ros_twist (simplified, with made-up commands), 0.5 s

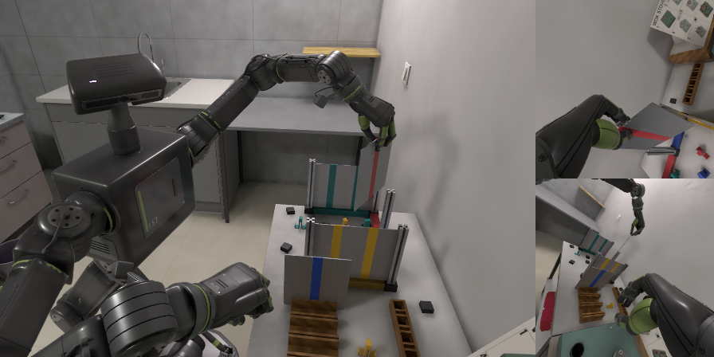R 434 -225 337, 12 32 -94, 33 88 34, 17, tips 15 31 124, 24 63 125, 6 63 125, -10 40 66, -21 40 59. L 563 298 428, 17 27 -95, -95 31 -8, 0, tips 15 -40 124, 24 -52 126, 7 -54 125, -11 -43 56, -22 -42 51. Base. Camera 605 -554 793, -33 80 -50, 93 37 0

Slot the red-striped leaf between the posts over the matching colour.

right_twist: {linear: {x: 0.000, y: 0.001, z: 0.000}, angular: {x: 0.00, y: 0.00, z: 0.00}}
right_gripper: {position: 0.018}
right_thumb: {thumb_x: 0.000, thumb_y: 0.000, thumb_z: 0.000}
right_index: {index_x: 0.000, index_y: 0.000, index_z: 0.000}
right_middle: {middle_x: 0.000, middle_y: 0.000, middle_z: 0.000}
right_ring: {ring_x: 0.000, ring_y: 0.000, ring_z: 0.000}
right_little: {little_x: 0.000, little_y: 0.000, little_z: 0.000}
left_twist: {linear: {x: 0.036, y: 0.237, z: -0.003}, angular: {x: -0.08, y: 0.03, z: 0.62}}
left_gripper: {position: 0.000}
left_thumb: {thumb_x: 0.000, thumb_y: 0.000, thumb_z: 0.000}
left_index: {index_x: 0.000, index_y: 0.000, index_z: 0.000}
left_middle: {middle_x: 0.000, middle_y: 0.000, middle_z: 0.000}
left_ring: {ring_x: 0.000, ring_y: 0.000, ring_z: 0.000}
left_little: {little_x: 0.000, little_y: 0.000, little_z: 0.000}
cmd_vel: {linear: {x: 0.000, y: 0.000}, angular: {z: 0.000}}
